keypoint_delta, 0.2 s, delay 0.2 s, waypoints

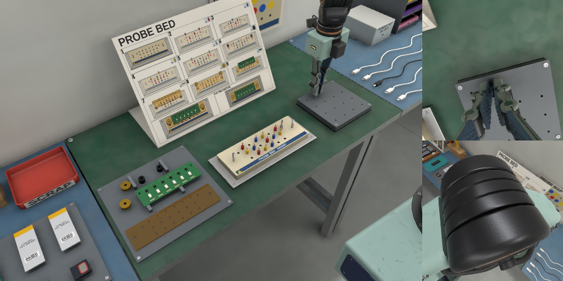R 278 644 811, 0 100 0, 83 0 56, 6. Base. Camera 690, -4 72 69, 100 5 0

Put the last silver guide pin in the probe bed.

R490447490505500505495500498 B500500500
